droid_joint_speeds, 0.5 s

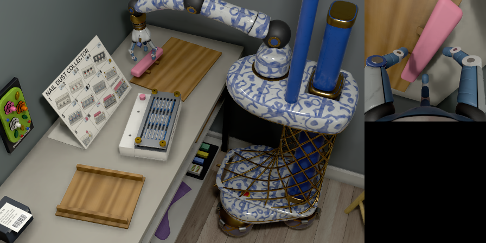R joints -6 70 -22 52 22 68 -4, 661 -27 76, -9 1 -100, 98 -15 -10, 80, tips 0 -48 146, 42 24 147, -41 24 147. Torso joints 581. Base. Camera -220 1583 1462, 28 -65 -71, -92 -39 -1

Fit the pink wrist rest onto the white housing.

[0.00, 0.06, 0.01, -0.03, 0.00, -0.03, 0.00, 0.44, 0.000, 0.000, 0.000, 0.000, 0.000, 0.000, 0.000, 0.000, 0.000, 0.000, 0.000, 0.000, 0.000]
